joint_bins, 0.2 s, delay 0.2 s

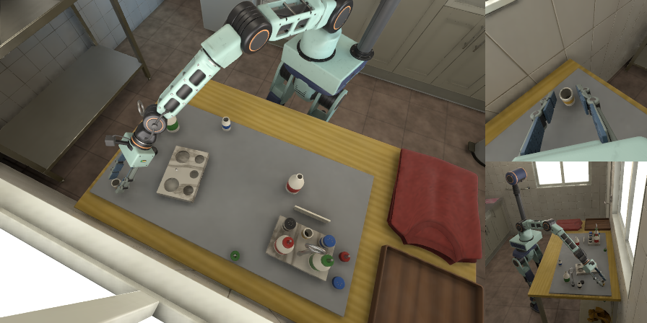R joints 5 71 -11 54 -139 -9 -32, 884 -141 61, 73 -12 -67, -17 -99 -1, 50. Torso joints 421. Base. Camera 792 343 803, -32 -29 -90, -71 71 2

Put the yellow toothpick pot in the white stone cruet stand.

128 128 129 129 128 128 127 93 128 128 128 128
